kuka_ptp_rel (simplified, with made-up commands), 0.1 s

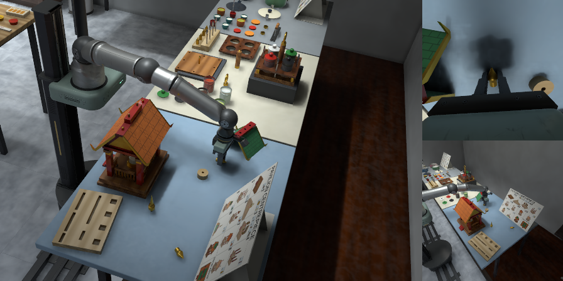R joints 24 74 30 41 -31 70 4, 739 -169 883, 0 0 -100, -12 -99 0, 21. Torso joints 577. Base. Camera 993 -1467 2149, -17 73 -66, 95 31 10

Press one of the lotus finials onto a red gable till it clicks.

PTP_REL {A1 0.51, A2 -1.69, A3 0.14, A4 1.49, A5 0.36, A6 -0.01, A7 0.12}
GRIP(0.6)
